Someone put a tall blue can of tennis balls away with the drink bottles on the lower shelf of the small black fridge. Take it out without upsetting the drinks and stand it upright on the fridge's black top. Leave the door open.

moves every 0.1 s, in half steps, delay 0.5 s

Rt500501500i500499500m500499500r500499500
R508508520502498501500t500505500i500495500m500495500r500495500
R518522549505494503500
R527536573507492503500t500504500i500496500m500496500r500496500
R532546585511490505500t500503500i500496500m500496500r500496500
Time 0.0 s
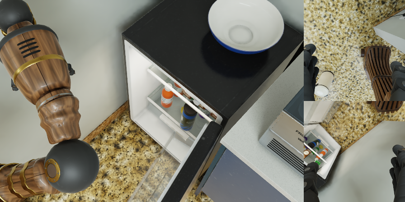C562 R432701375500600500402500480126t500425645i523574647m500574647r477574647e468657298 L232726360500600500598500519126t500576645i523426647m500426647r477426647e232640278

R534552585513488504500t500503500
R532554585515486505500t500503500
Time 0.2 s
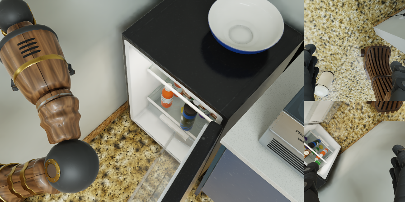C562 R432701375500600500402500480126t500425645i523573647m500573647r477573647e468657298 L232726360500600500598500519126t500576645i523426647m500426647r477426647e232640278

R531554584517486506500t500508502i500497501m500497501r500497501
R530554586519488507500t500501499i500499499m500499499r500499499
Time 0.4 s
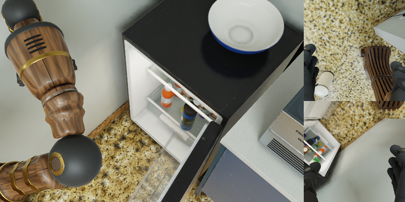C562 R434704382499600502403499478122t500429645i523569647m500569647r477569647e469659302 L232726360500600500598500519126t500576645i523426647m500426647r477426647e232640278

R530556586522490510500t500508502i500496501m500496501r500496501
R532556585523492513500t500519502i500490501m500490501r500490501
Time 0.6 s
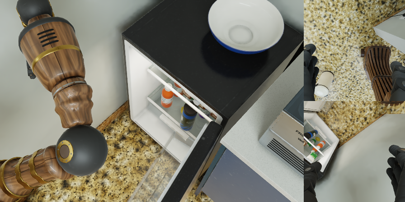C562 R438710391496600506404498474118t500431645i523567647m500567647r477567647e471662307 L232726360500600500598500519126t500576645i523426647m500426647r477426647e232640278

R533558583524494514500t500498499i500501500m500501500r500501500
R533558583526494515500
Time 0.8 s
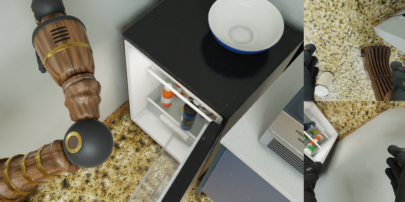C562 R442717403493599513406497467114t500433646i523565647m500565647r477565647e474668315 L232726360500600500598500519126t500576645i523426647m500426647r477426647e232640278

R534558581529496514500
R537558580532498516500i500503499m500503499r500503499
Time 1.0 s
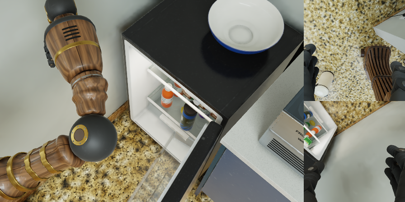C562 R445724413488597519407496463110t500436646i523563647m500563647r477563647e476672319 L232726360500600500598500519126t500576645i523426647m500426647r477426647e232640278

R536558577535500515500
R535556570537502511500
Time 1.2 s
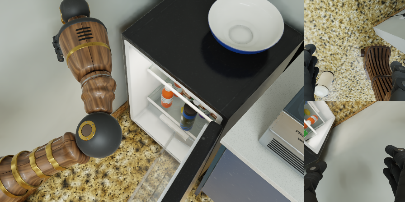C562 R449730422482595527408494461096t500445648i523559648m500559648r477559648e478677322 L232726360500600500598500519126t500576645i523426647m500426647r477426647e232640278

R534550563538504509500
R530544557539506508500
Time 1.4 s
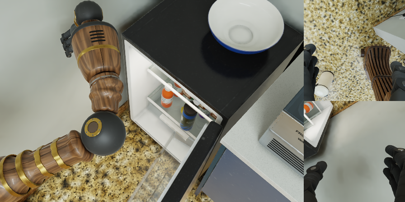C562 R451735429478592533409493459107t500438646i523563647m500563647r477563647e478680324 L232726360500600500598500519126t500576645i523426647m500426647r477426647e232640278

R527540549538508505500
R526538544539510503500
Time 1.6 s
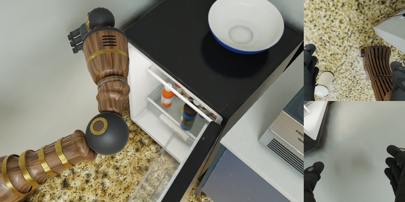C562 R456743440471584547410493457112t500434645i523564647m500564647r477564647e481689327 L232726360500600500598500519126t500576645i523426647m500426647r477426647e232640278

R526536537538510500500
R524534527536512500500e508580488
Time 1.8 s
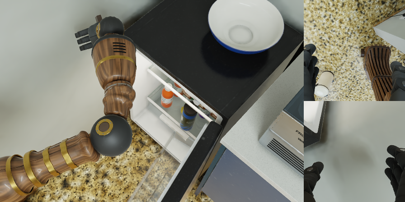C562 R459747445469578555410495457113t500434645i523564647m500564647r477564647e481692328 L232726360500600500598500519126t500576645i523426647m500426647r477426647e232640278

R520528523536514500500e507572486
R514524518534514499500e501530494
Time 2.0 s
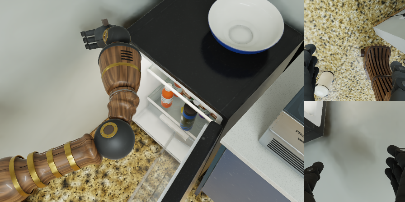C562 R463753452469566568409499459113t500434645i523565647m500565647r477564647e483702328 L232726360500600500598500519126t500576645i523426647m500426647r477426647e232640278

R514522509528516498500e501506498
R513516502521516497500
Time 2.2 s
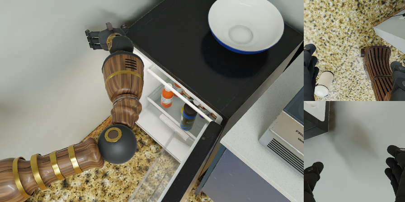C562 R465756456471558576408503462113t500434645i523565647m500565647r477565647e484705327 L232726360500600500598500519126t500576645i523426647m500426647r477426647e232640278

R508512497517512497500
R504510495517510497500e502504496
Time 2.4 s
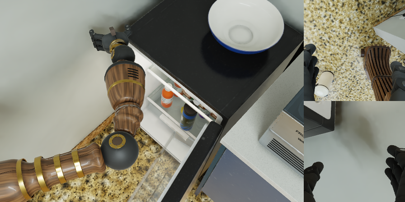C562 R468760459475548584406508467113t500434645i523565647m500565647r477565647e485713326 L232726360500600500598500519126t500576645i523426647m500426647r477426647e232640278

R504510491519512498500e501506498
R506510487521518499500e501536485
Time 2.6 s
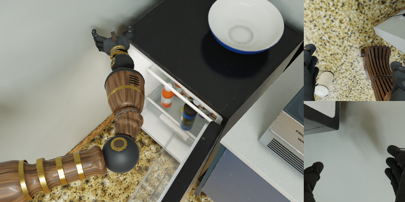C562 R470762460480538590404512474113t500434645i523565647m500565647r477565647e485717325 L232726360500600500598500519126t500576645i523426647m500426647r477426647e232640278

R508514484521522499500
R509516478522526500500
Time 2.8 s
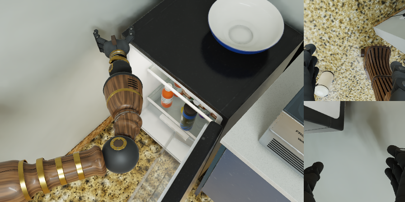C562 R471764461485531594403515480113t500434645i523565647m500565647r477565647e485718325 L232726360500600500598500519126t500576645i523426647m500426647r477426647e232640278

R509518469522528500500
R507518463519532502500
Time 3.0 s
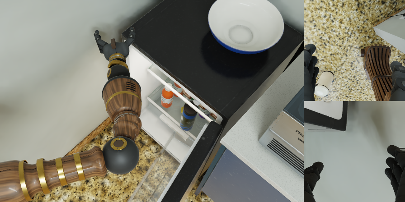C562 R472765460491523597402518487113t500434645i523565647m500565647r477565647e485719324 L232726360500600500598500519126t500576645i523426647m500426647r477426647e232640278

R506520461516534503500
R508524457513534506500
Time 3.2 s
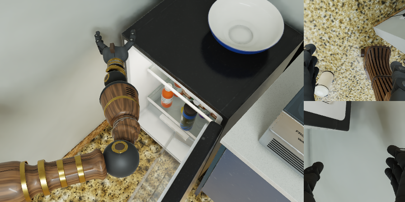C562 R473766458499515599402519496113t500434645i523565647m500565647r477565647e485726322 L232726360500600500598500519126t500576645i523426647m500426647r477426647e232640278

R508528455509534509500
R511532454505534509500
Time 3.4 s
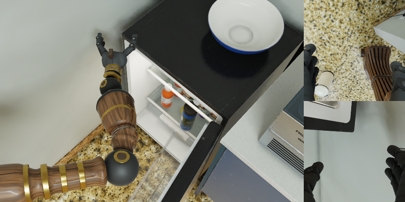C562 R474768455510507599402518508113t500434645i523565647m500565647r477565647e485734319 L232726360500600500598500519126t500576645i523426647m500426647r477426647e232640278

R512538457501534512500
R514546462499534515500
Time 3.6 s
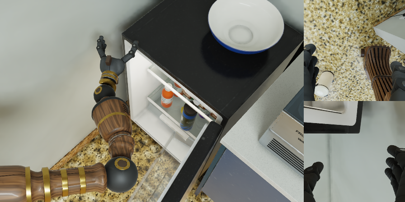C562 R475770452519502598403517519113t500434645i523565647m500565647r477565647e484737317 L232726360500600500598500519126t500576645i523426647m500426647r477426647e232640278

R518552467497534516500
R524558474494532517500
